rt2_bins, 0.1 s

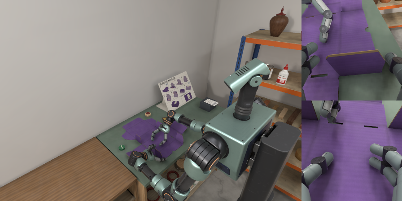R 584 24 22, -3 77 -64, 98 13 11, 57, tips 0 -38 146, 12 36 146, -12 35 146. L 479 96 34, 3 -89 -45, -99 5 -16, 106, tips 0 62 146, 12 -60 147, -12 -60 147. Base. Camera -194 714 1008, 66 -55 -51, -66 -75 -4

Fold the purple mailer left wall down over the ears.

0 128 128 128 128 128 128 140 128 128 128 128 128 128 128 128 128 129 128 128 128 128 128 41 128 128 128 128 128 128 128 128 128 128 128 128
